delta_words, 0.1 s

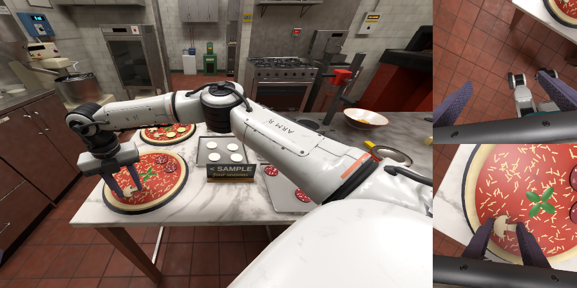R -284 423 302, 0 100 0, 89 0 45, 47. L -350 237 22, 0 100 0, 80 0 61, 128. Base. Head -37 38. Camera 449, 0 61 79, 100 0 0

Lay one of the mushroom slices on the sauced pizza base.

R right 0 tipaway 0 open 6 L right 0 B500500500
